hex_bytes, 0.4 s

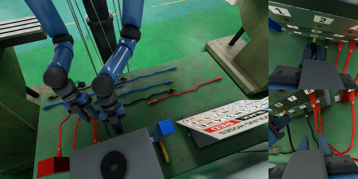R -211 527 159, 37 84 -41, -92 26 -29, 30. L -89 544 111, 15 86 -48, -96 0 -30, 15. Base. Camera 667, -3 87 50, 100 4 0

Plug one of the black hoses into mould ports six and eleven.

800800800800800800AF98227FC80A800800800FEE800800800
